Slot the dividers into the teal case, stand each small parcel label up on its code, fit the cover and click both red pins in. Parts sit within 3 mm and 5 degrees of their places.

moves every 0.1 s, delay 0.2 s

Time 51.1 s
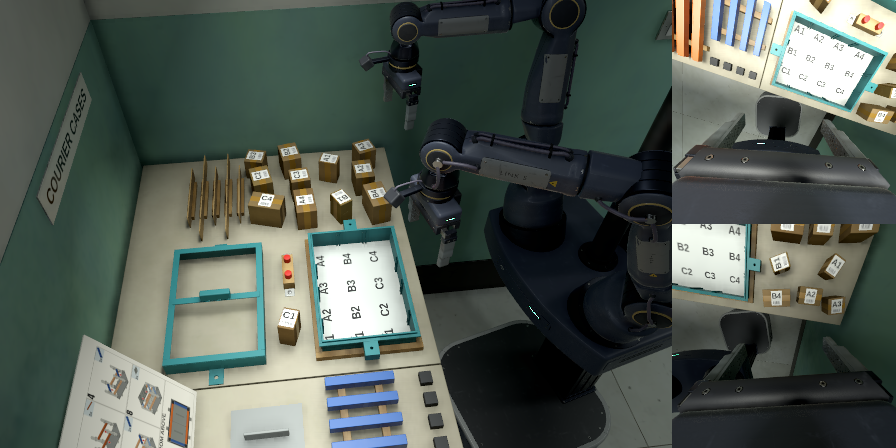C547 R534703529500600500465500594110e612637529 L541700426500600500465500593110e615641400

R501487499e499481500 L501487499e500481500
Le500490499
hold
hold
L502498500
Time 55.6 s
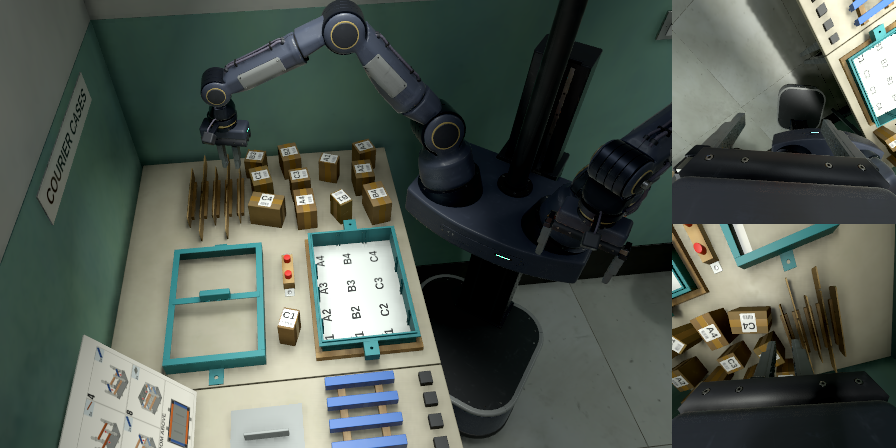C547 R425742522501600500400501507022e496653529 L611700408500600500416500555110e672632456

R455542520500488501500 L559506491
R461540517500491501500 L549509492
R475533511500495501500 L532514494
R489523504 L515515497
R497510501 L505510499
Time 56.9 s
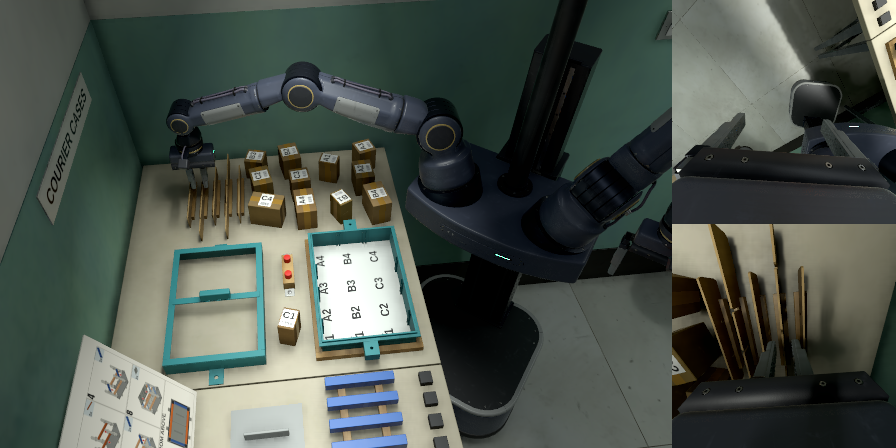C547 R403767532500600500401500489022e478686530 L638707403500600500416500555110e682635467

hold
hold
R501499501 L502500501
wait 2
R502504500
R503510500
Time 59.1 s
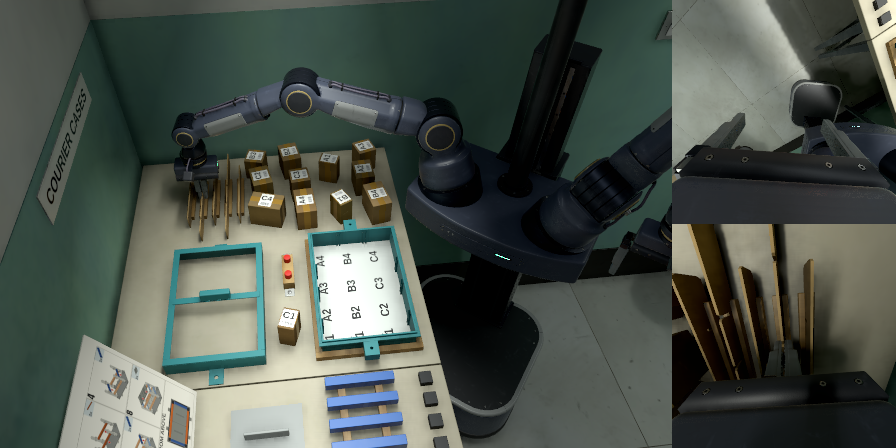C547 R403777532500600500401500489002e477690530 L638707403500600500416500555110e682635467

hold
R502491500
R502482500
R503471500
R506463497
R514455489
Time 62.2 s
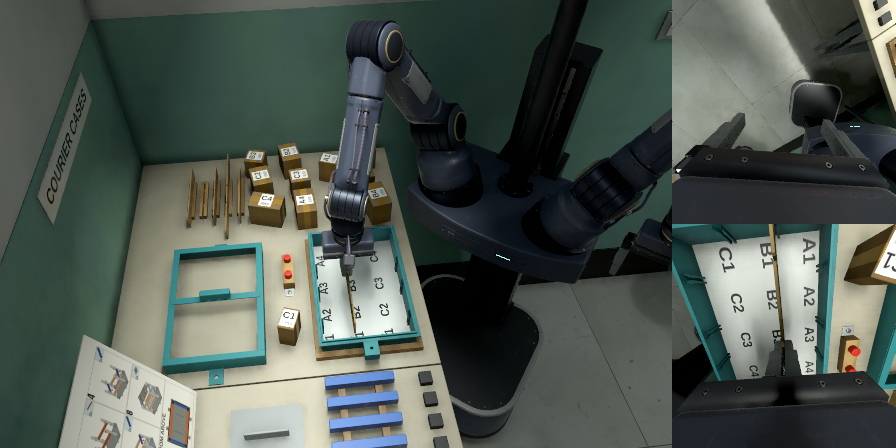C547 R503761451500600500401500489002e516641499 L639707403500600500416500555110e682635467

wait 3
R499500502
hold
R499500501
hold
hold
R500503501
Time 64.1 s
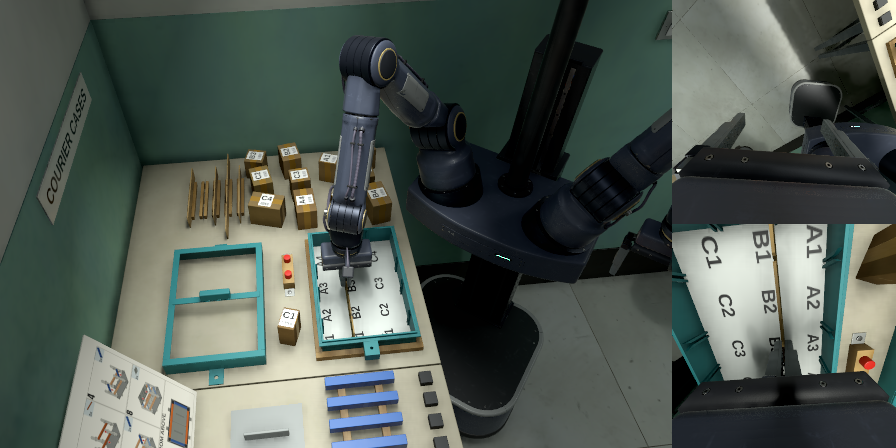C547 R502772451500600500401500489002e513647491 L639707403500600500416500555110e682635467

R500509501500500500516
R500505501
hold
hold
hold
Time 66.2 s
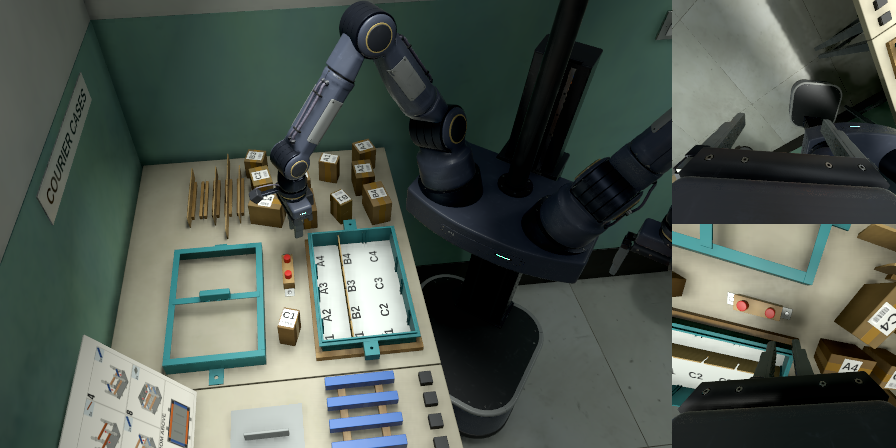C547 R469759485500600500469500595022e512640511 L639707403500600500416500555110e682635467

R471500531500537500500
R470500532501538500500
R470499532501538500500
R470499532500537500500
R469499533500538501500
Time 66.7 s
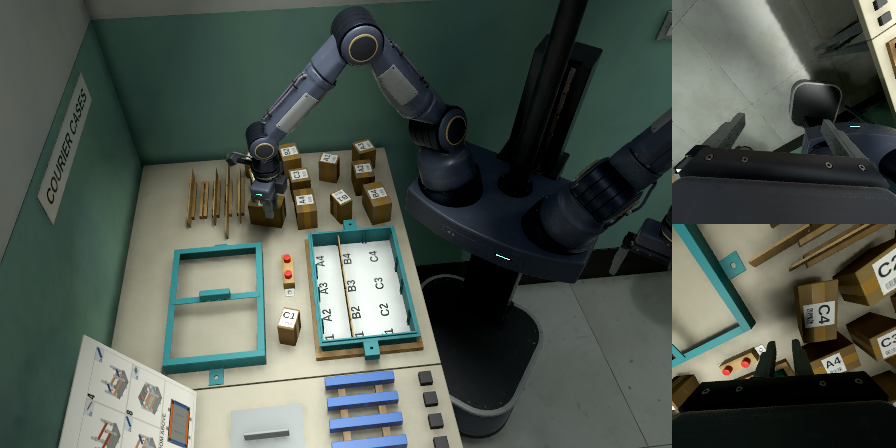C547 R452759501501600500538500592022e507644511 L639707403500600500416500555110e682635467

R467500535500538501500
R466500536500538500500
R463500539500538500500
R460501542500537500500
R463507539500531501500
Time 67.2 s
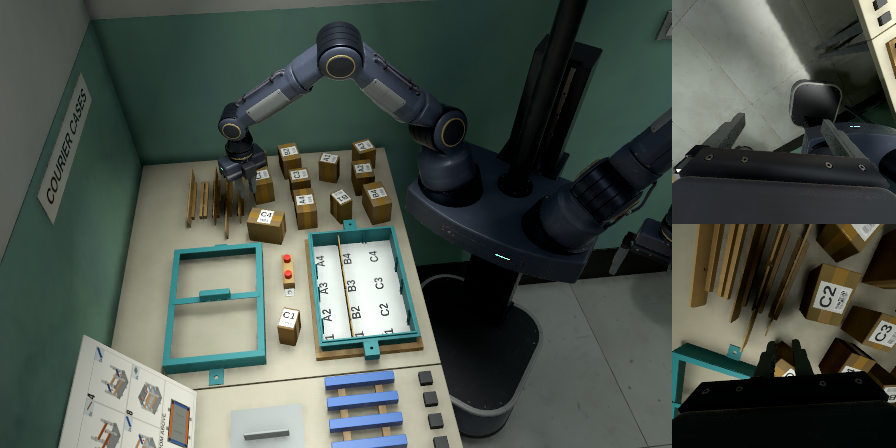C547 R434759520501600500589499545022e496654511 L639707403500600500416500555110e682635467

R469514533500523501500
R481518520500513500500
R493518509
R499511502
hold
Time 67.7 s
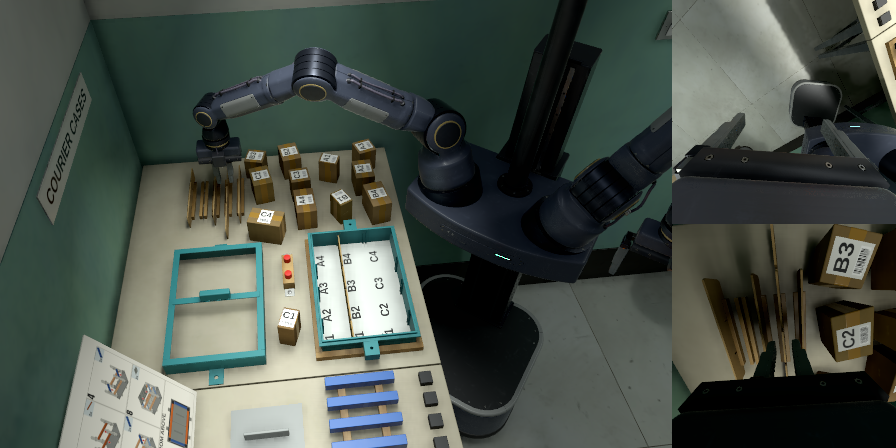C547 R420766534501600499599499510022e485669515 L638707403500600500416500555110e682635467

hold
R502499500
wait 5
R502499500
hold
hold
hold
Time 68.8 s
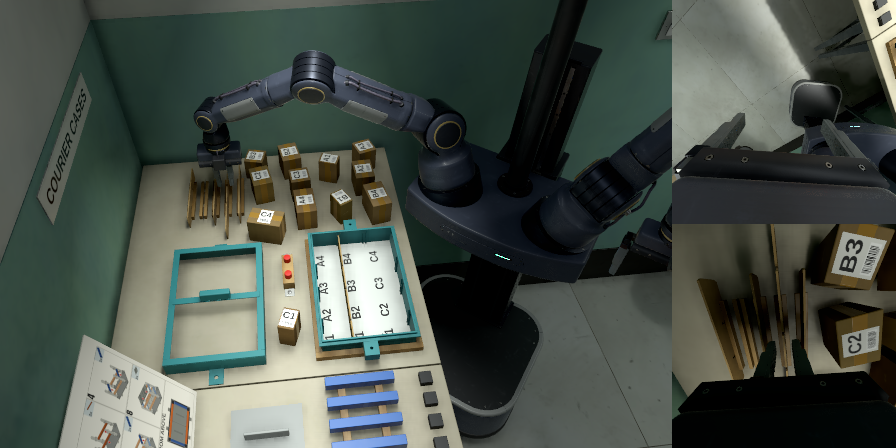C547 R420767534501600500599499511022e485669514 L639707403500600500416500555110e682635467

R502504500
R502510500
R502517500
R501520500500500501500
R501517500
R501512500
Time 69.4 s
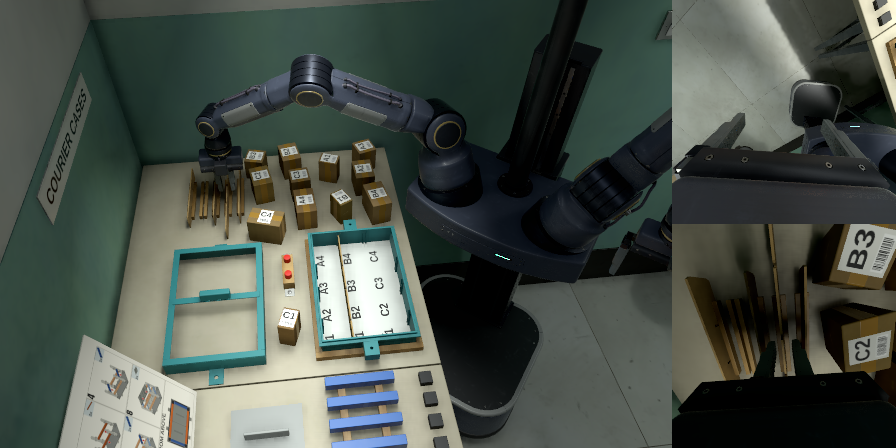C547 R421774534500600500599500511022e483673514 L639707403500600500416500555110e682635467

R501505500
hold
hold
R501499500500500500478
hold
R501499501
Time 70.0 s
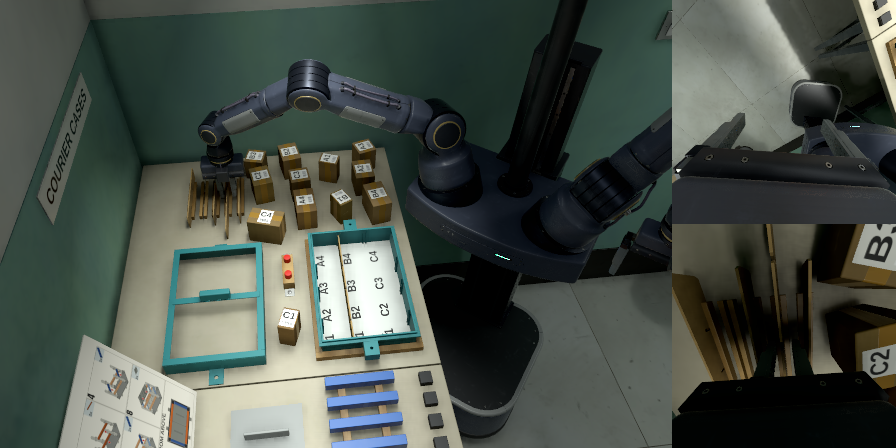C547 R421777534500600500599500511022e482675514 L639707403500600500416500555110e682635467

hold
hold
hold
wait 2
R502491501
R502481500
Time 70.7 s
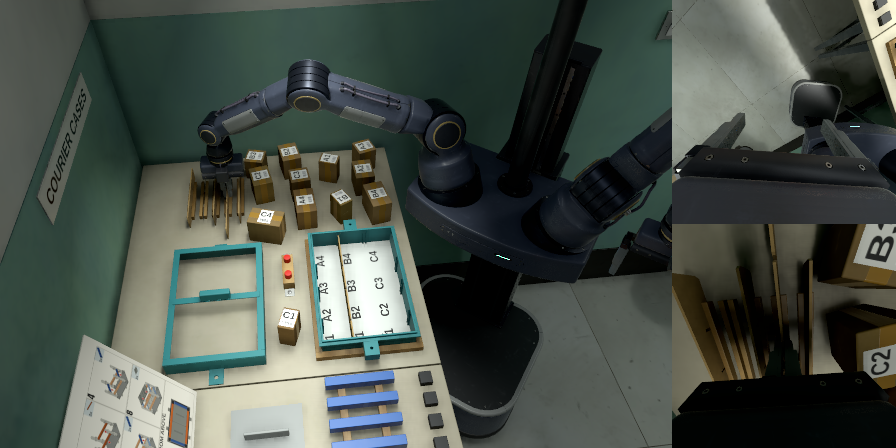C547 R420777534500600500599500511002e482675514 L639707403500600500416500555110e682635467

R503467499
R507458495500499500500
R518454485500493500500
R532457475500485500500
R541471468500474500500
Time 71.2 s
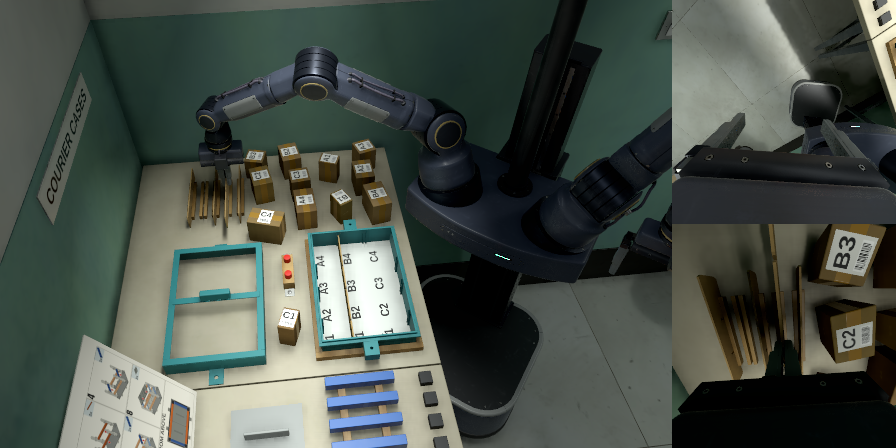C547 R424761531500600500599500515002e489662513 L638707403500600500416500555110e682635467

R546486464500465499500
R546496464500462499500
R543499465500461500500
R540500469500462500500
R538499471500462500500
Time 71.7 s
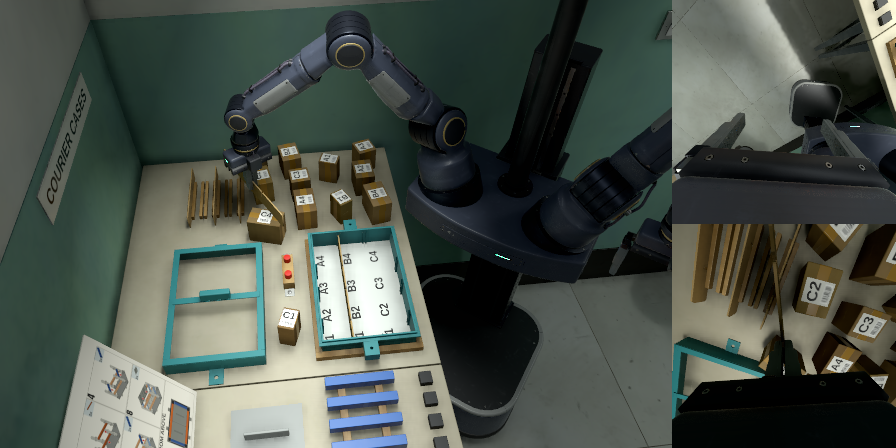C547 R446753513500600500573500569002e507644513 L639707403500600500416500555110e682635467

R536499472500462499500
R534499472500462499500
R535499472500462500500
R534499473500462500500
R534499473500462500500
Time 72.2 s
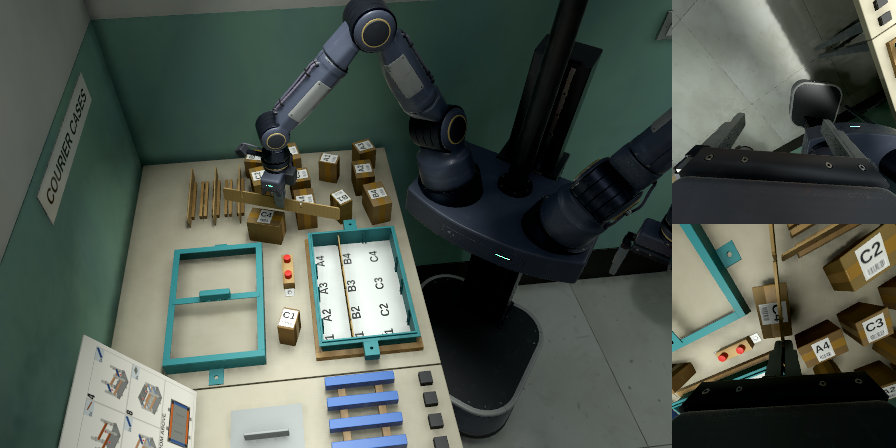C547 R465753497500600500510500599002e516637516 L639707403500600500416500555110e682635467

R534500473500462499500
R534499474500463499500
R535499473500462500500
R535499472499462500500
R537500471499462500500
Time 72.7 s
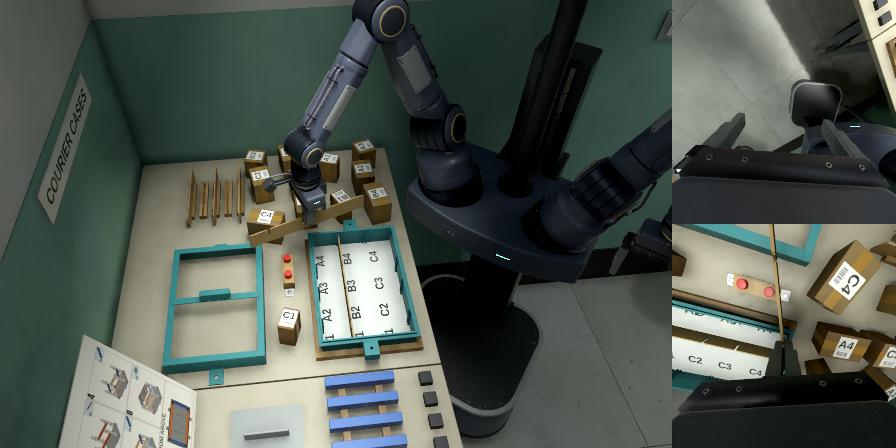C547 R483753483500600501443499582002e520635517 L639707403500600500416500555110e682635467

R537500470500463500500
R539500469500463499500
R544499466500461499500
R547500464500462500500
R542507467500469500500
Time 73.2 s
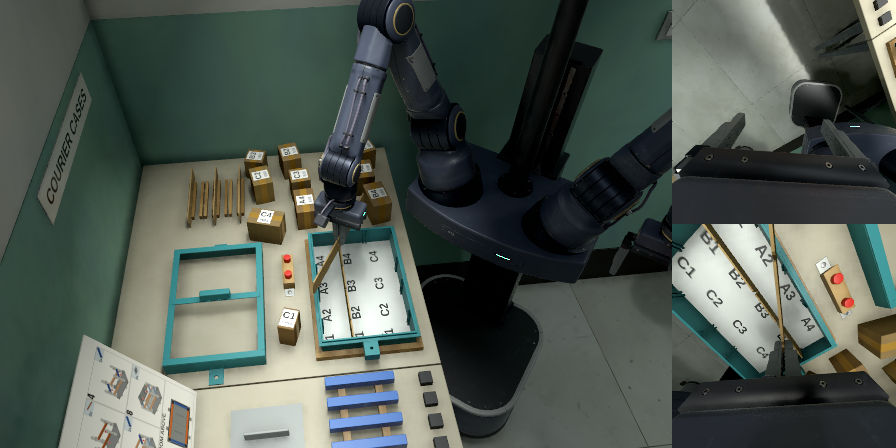C547 R504753465500600501403500524002e522634512 L639707403500600500416500555110e682635467

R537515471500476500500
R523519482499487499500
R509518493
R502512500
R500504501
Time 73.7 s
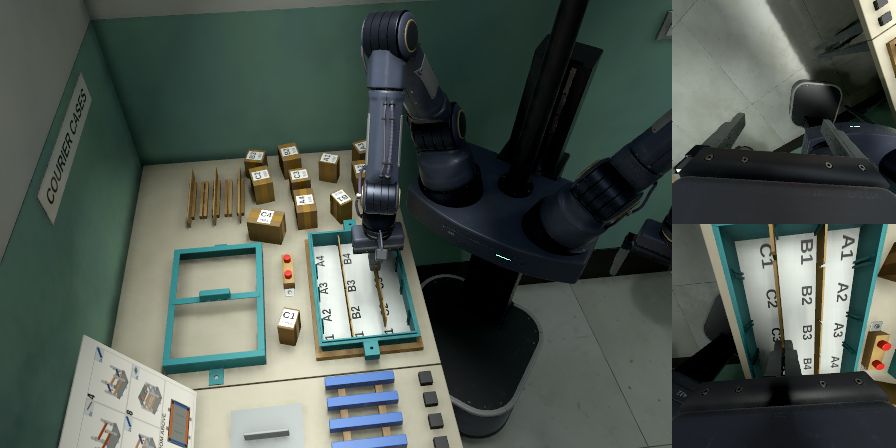C547 R520760453500600501401500489002e522638498 L639707403500600500416500555110e682635467

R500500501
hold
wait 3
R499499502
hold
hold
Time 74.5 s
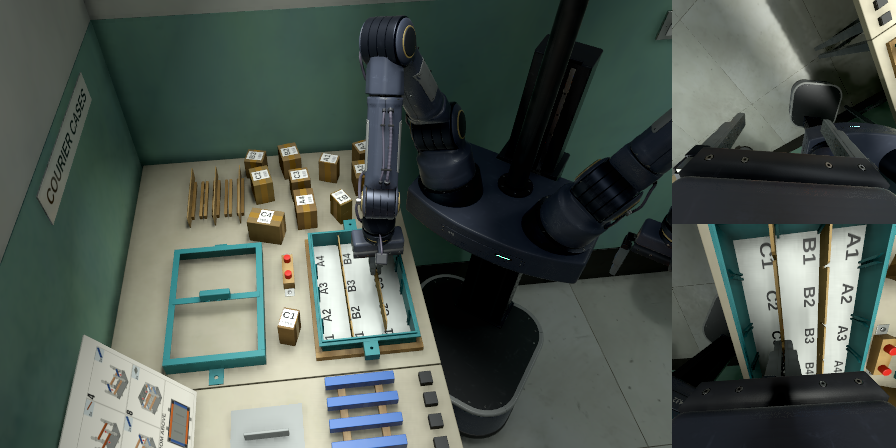C547 R519762453500600500401500489002e522639497 L639707403500600500416500555110e682635467

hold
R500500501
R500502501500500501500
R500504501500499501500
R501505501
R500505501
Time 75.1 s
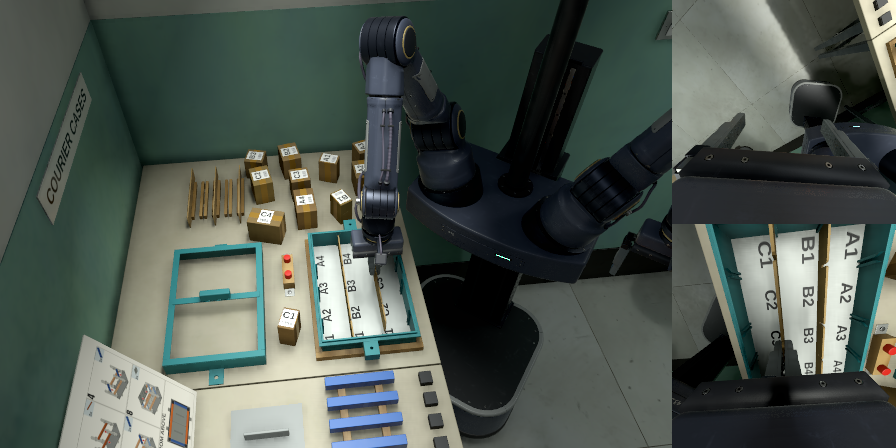C547 R519763453500600500401500488002e522639496 L639707403500600500416500555110e682635467

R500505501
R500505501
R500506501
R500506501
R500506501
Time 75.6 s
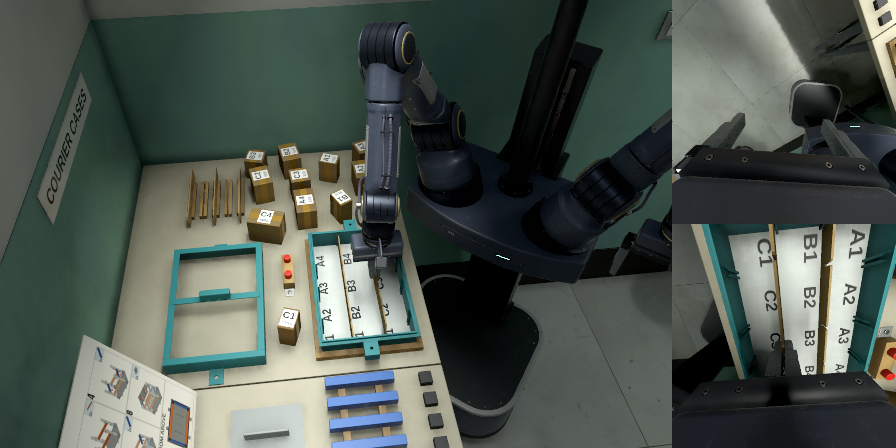C547 R519766453500600500401500488002e521640494 L639707403500600500416500555110e682635467

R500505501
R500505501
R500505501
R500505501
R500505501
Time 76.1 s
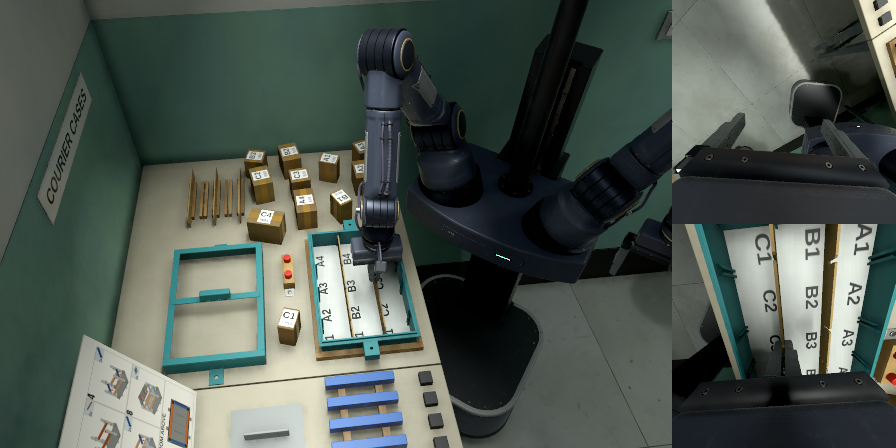C547 R519769453500600501401500488002e521642491 L639707403500600500416500555110e682635467

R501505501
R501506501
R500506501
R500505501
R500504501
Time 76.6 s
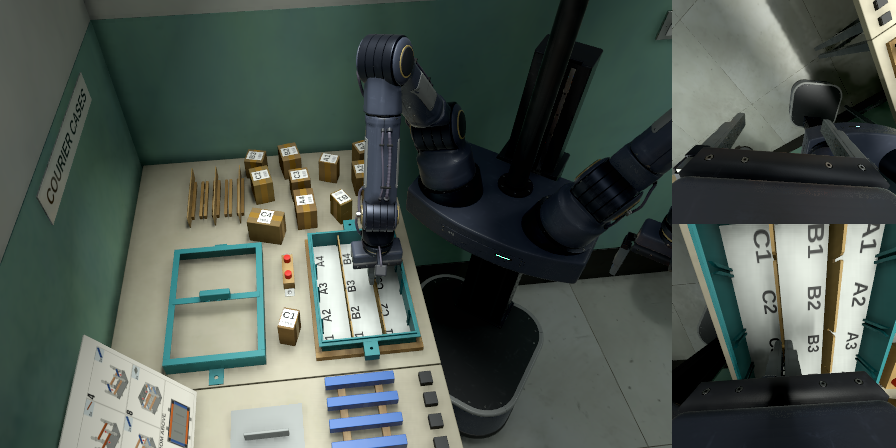C547 R519772453500600500401500488002e520644488 L639707403500600500416500555110e682635467

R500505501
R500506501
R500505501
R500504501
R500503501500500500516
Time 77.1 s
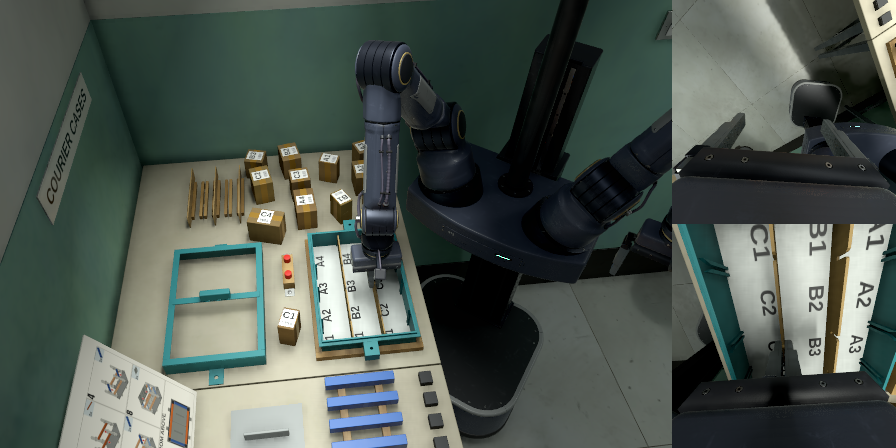C547 R519775453500600500401500488002e520645485 L639707403500600500416500555110e682635467

hold
hold
hold
hold
R501500501
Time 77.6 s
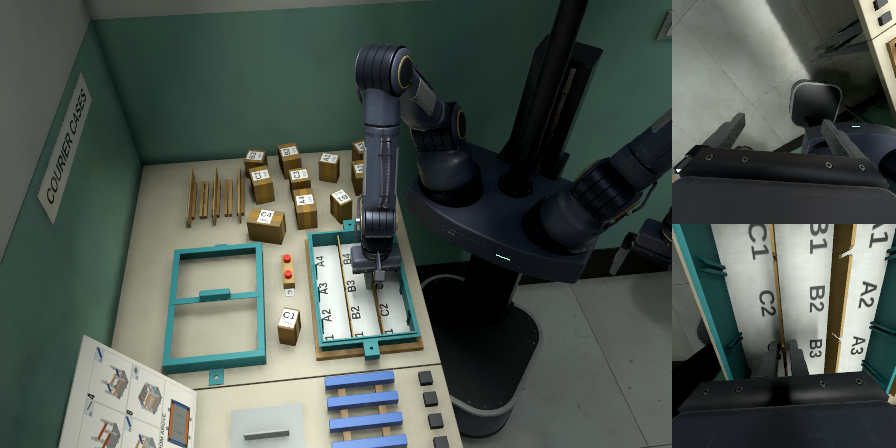C547 R519776453500600501401500488018e520646485 L639707403500600500416500555110e682635467

hold
hold
hold
R500491501
R499479501
R497463504
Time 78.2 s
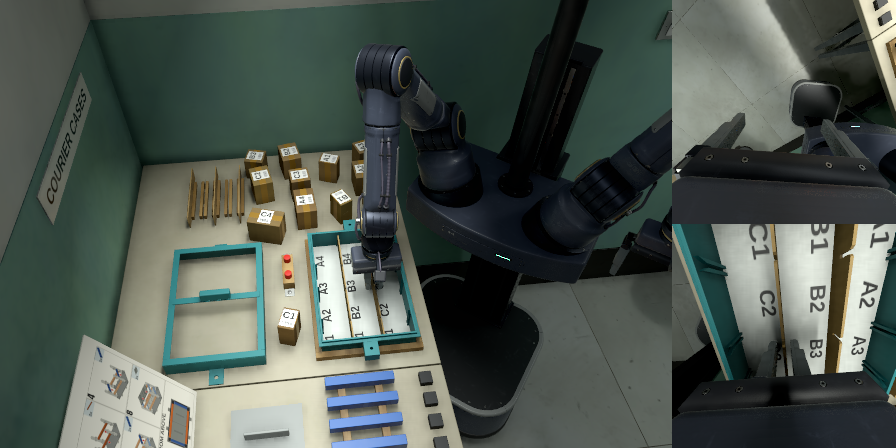C547 R519775453500600501401500488018e520645486 L639707403500600500416500555110e682635467

R492453509
R480455520
R466466532500500500504
R456482540
R453494543
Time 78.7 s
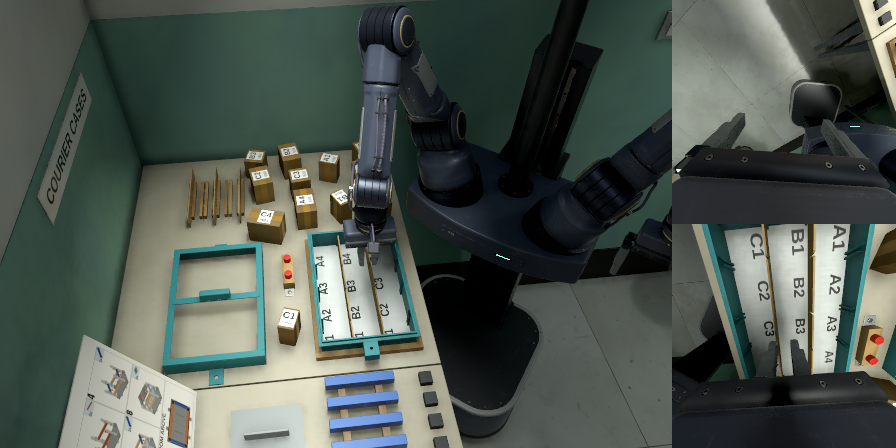C547 R511755461499600500401499488018e521635509 L639707403500600500416500555110e682635467

R450499546
R449500547
R449500546500500500500
R450500546
R451499546
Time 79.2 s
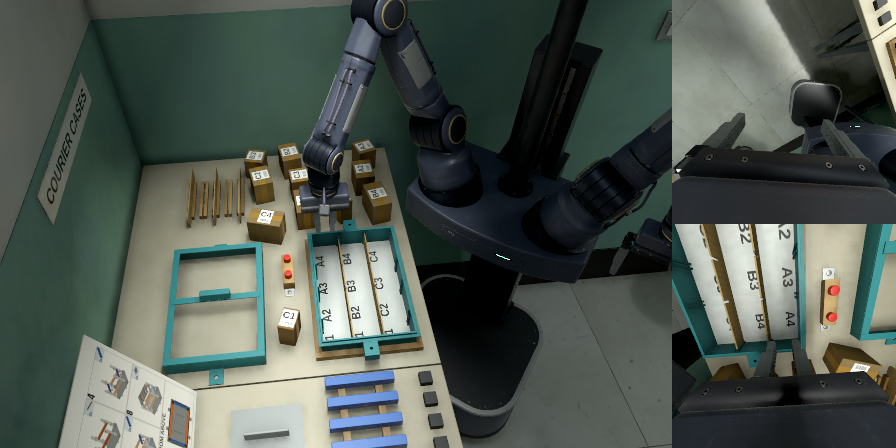C547 R484753484500600500401500489022e518636523 L639707403500600500416500555110e682635467

R452499545
R450499546
R449500546
R450500545
R450500546
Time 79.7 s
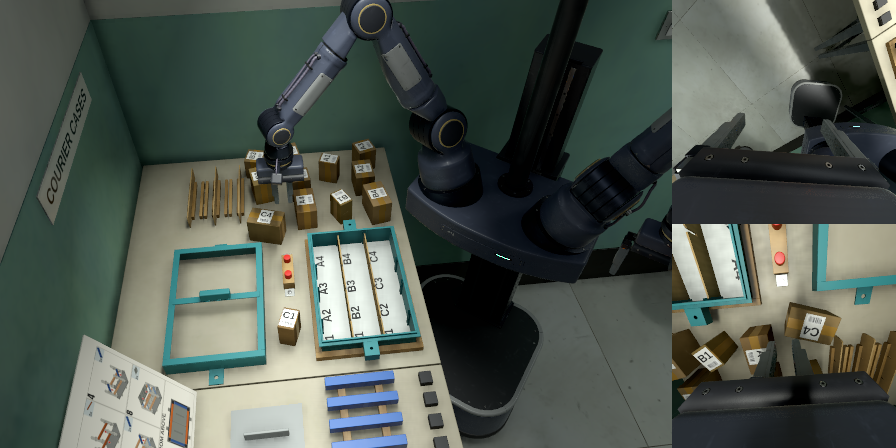C547 R458753508500600500401500489022e511640527 L639707403500600500416500555110e682635467

R451501545
R452505545
R462518536
R472529526
R485530514500501501500
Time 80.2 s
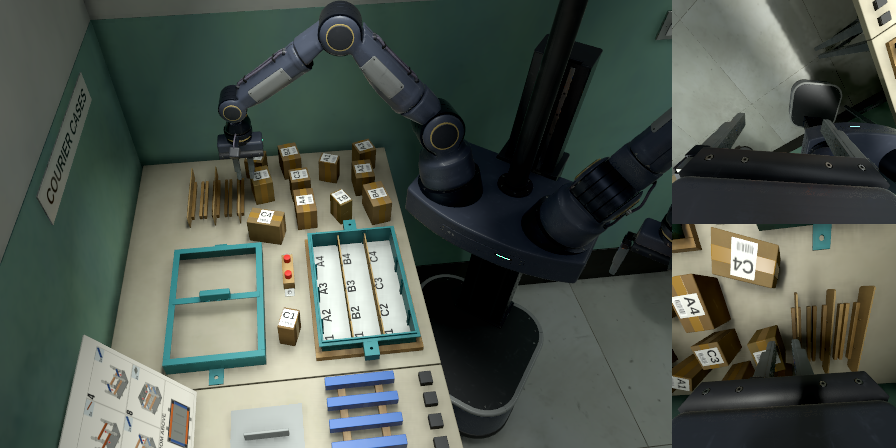C547 R433757531501600500401501488022e496653531 L639707403500600500416500555110e682635467

R495522505
R500511500
R501503500
hold
hold
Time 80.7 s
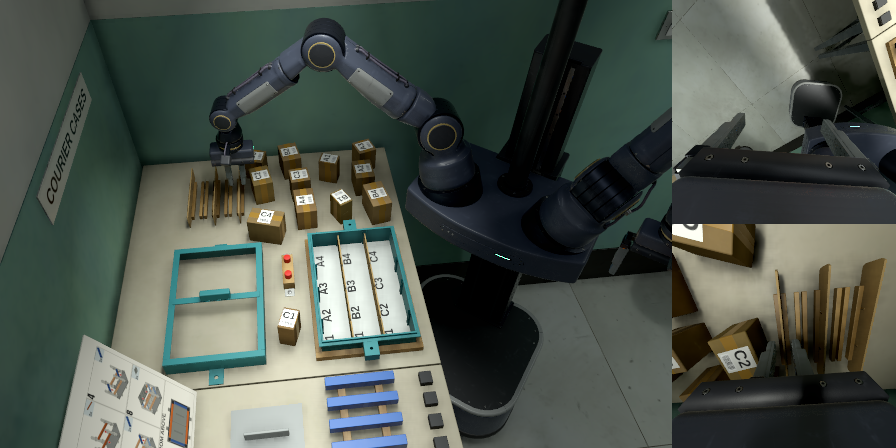C547 R428767535500600500401500489022e490660532 L639707403500600500416500555110e682635467

hold
hold
R502499499
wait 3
R502504499
R502510499500499500500
R502517499
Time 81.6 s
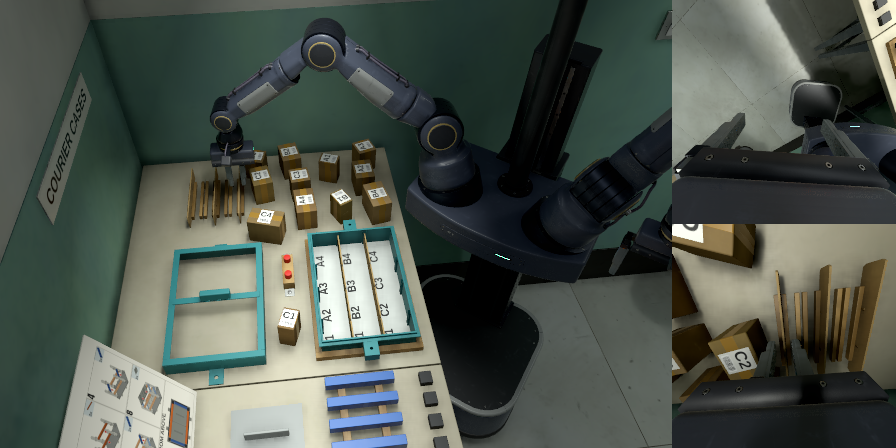C547 R429767534500600500401500489022e490660532 L639707403500600500416500555110e682635467

R502521500
R502519500
R501512500
R501505500
R501501500
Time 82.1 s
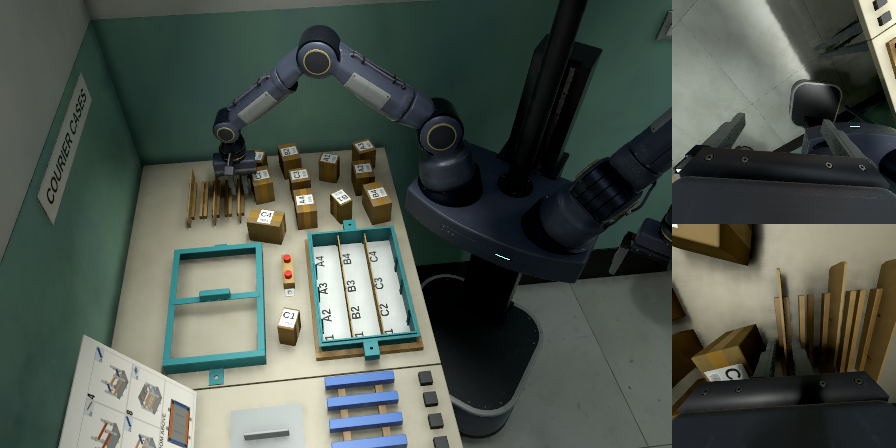C547 R429776534500600500401500488022e487665532 L639707403500600500416500555110e682635467

hold
R501499500500500501478
hold
R501499500500500500500
hold
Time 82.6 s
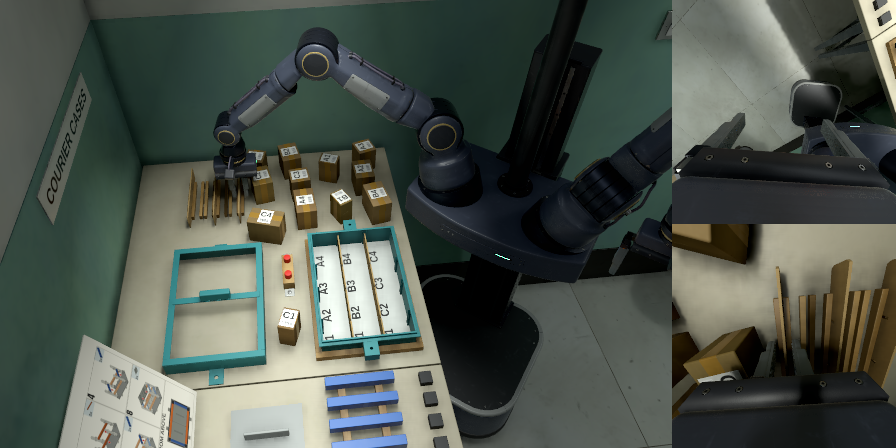C547 R429777534499600500401499488022e487665532 L639707403500600500416500555110e682635467

hold
hold
hold
hold
R501491501
R501482501
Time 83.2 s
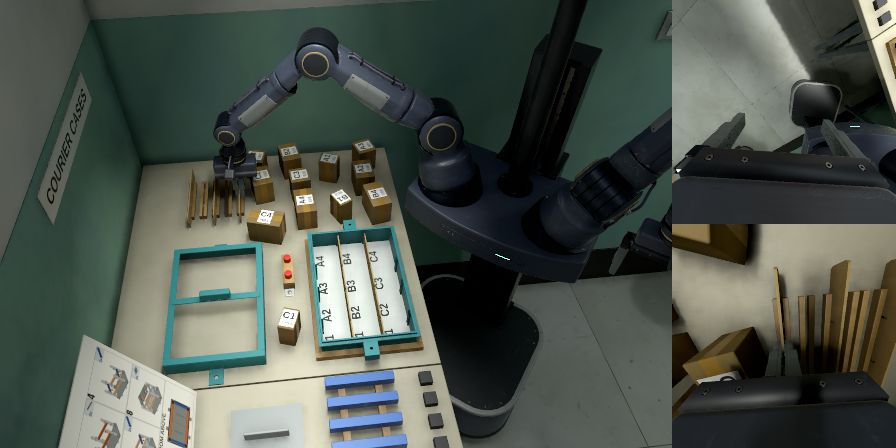C547 R429777534499600500401499489002e487665532 L639707403500600500416500555110e682635467

R501470500
R503462499
R506454494
R512451486500502500500
R523461472500508500500
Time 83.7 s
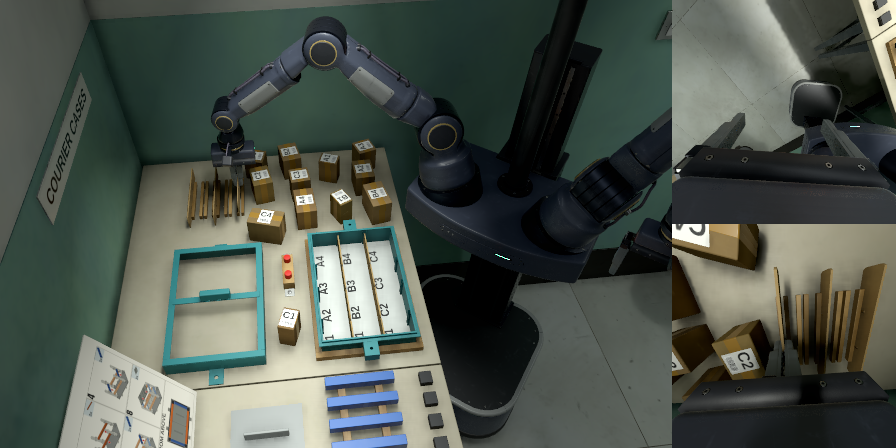C547 R430761533499600500401499488002e494656532 L639707403500600500416500555110e682635467

R533479460500514499500
R539491451500518499500
R540497449500520500500
R541499449500522500500
R541500450500523499500
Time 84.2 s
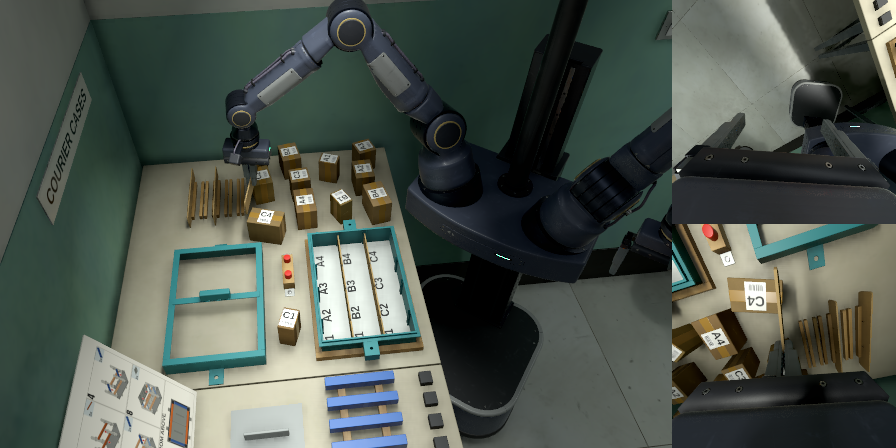C547 R444750514500600500401500510002e504645527 L639707403500600500416500555110e682635467

R541500450499525499500
R541499449499526500500
R542499449500527500500
R541499450500527500500
R541500449500527499500e514496473
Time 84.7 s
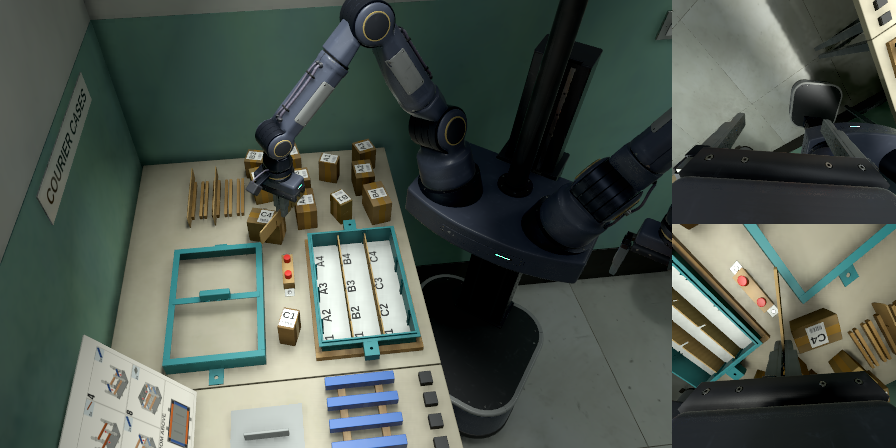C547 R468750484500600500417499556002e514638517 L639707403500600500416500555110e682635467

R540499450499526499500e514497471
R541499450499526500500e514498471
R541499451500525500500
R541500449500524500500
R540500450499522500500
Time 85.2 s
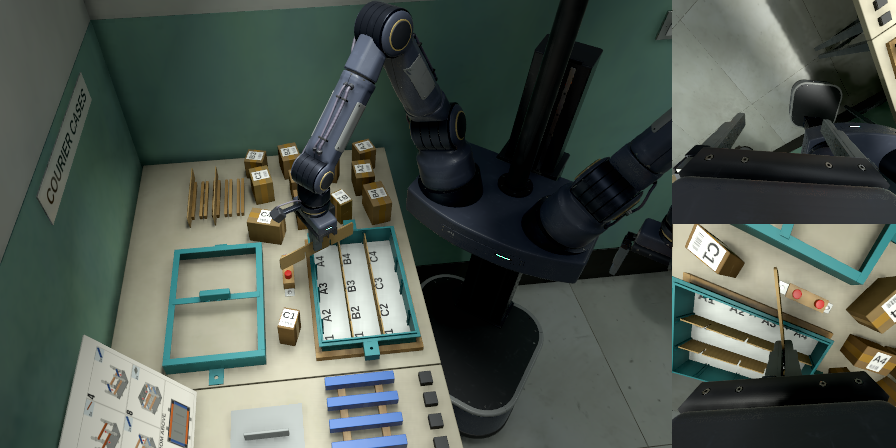C547 R490750457500600501452499588002e522637502 L639707403500600500416500555110e682635467

R541500449499521500500
R540502451499519500500
R534512459500514499500
R524523470500509499500
R513524484
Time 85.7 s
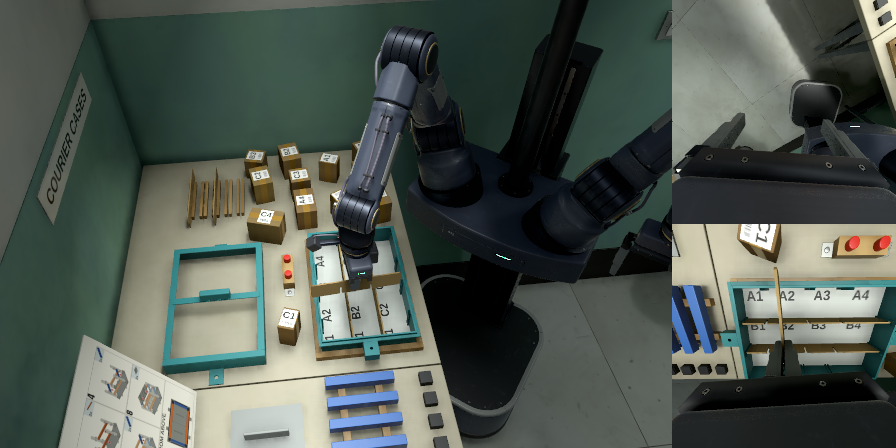C547 R510753431500600501485499599002e533640483 L639707403500600500416500555110e682635467

R505519495499501500500
R501511500
hold
hold
hold
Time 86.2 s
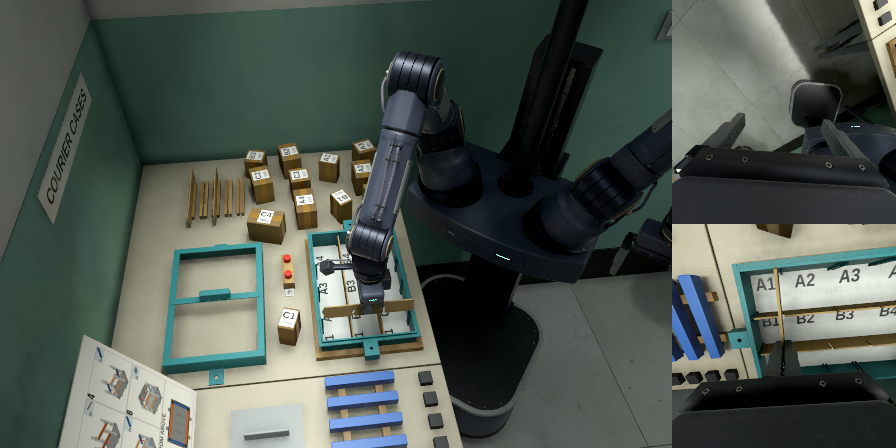C547 R514761426500600500489500599002e534645476 L639707403500600500416500555110e682635467

hold
hold
hold
R499500502
R499500503
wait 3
R498502501
R497506502
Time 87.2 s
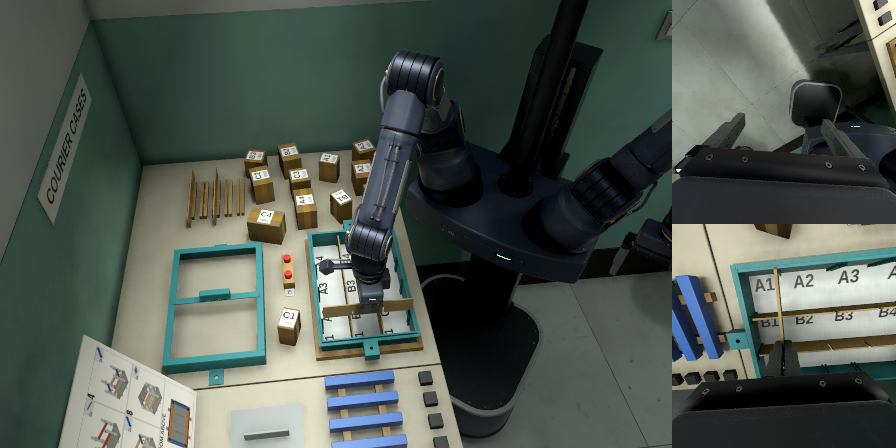C547 R513761427500600500489500599002e534645476 L639707403500600500416500555110e682635467

R497510502
R499512501
R500512501
R500513501
R500513502
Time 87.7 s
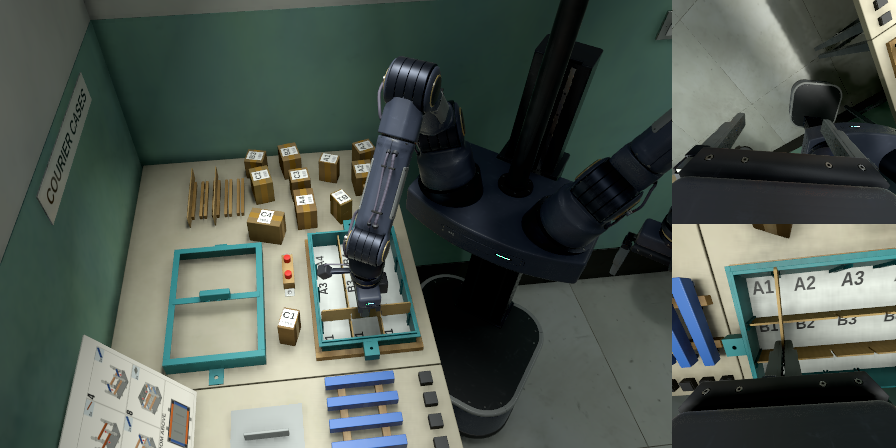C547 R512767427500600500489500599002e532648473 L639707403500600500416500555110e682635467

R500513502500500501500
R500513502
R500512501
R500511501
R500510501500500500516
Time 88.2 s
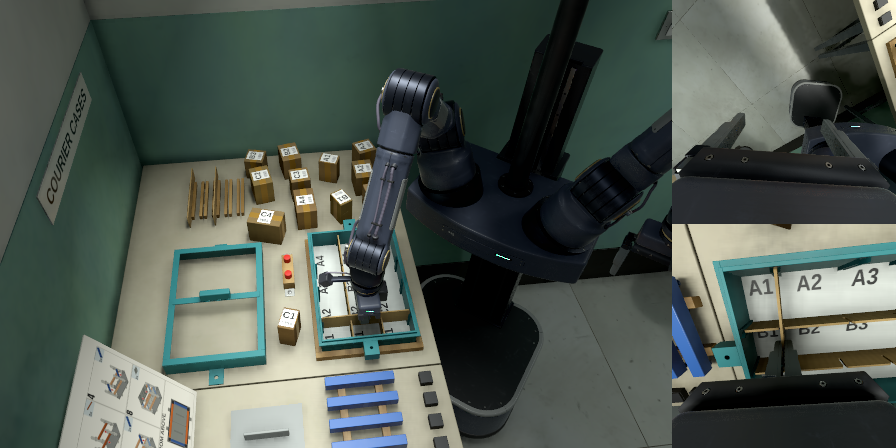C547 R512773427499600500489500599002e532651470 L639707403500600500416500555110e682635467

R500506501
hold
hold
hold
hold
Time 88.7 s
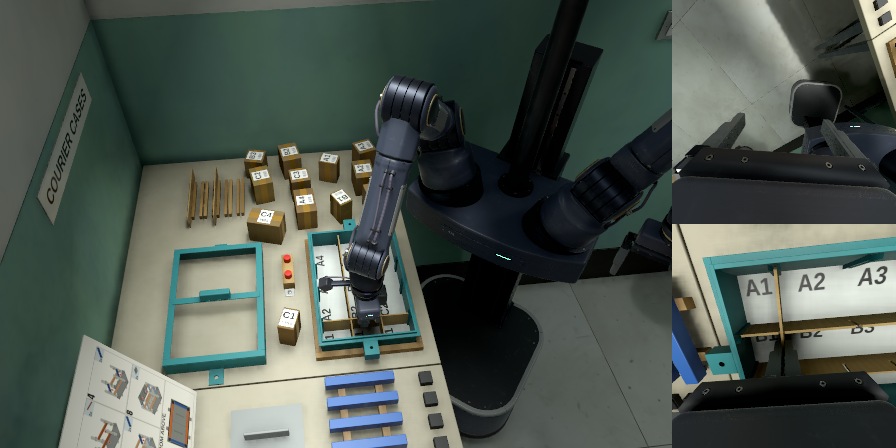C547 R512777427499600500489500599013e531653467 L639707403500600500416500555110e682635467

hold
hold
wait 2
R500491501
R500482502
R497468504500503500500
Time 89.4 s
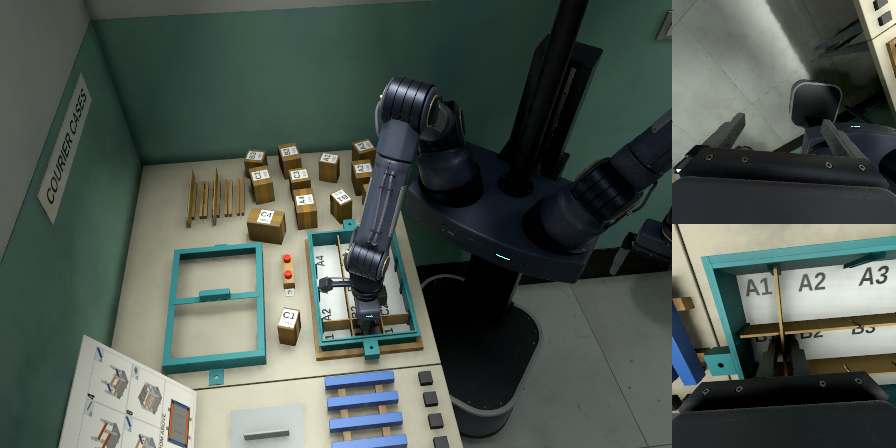C547 R512776427499600500489500599018e531653468 L639707403500600500416500555110e682635467

R493460509500507500500
R482464520499510500500
R470478533500513499504
R460490542500516499500
R457497545500517500500
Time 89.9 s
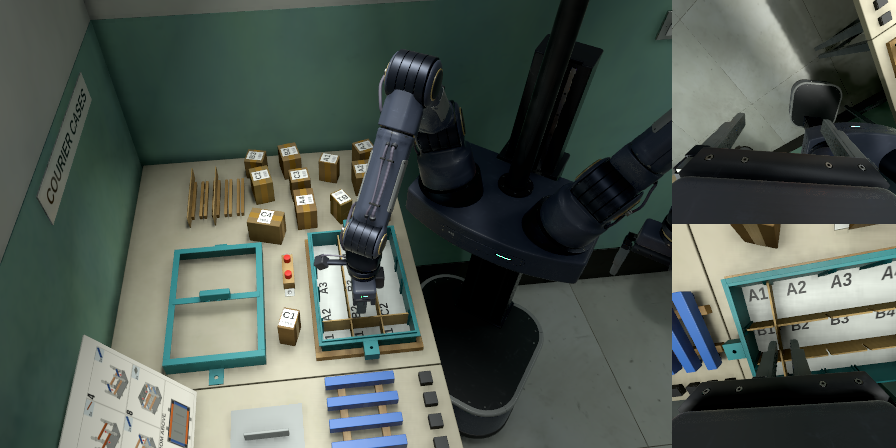C547 R507760433499600499500501600018e531643481 L639707403500600500416500555110e682635467

R456499548500519500500
R456500549500520500500
R455500549500521500500
R455499548500522500500
R457499546501522500500
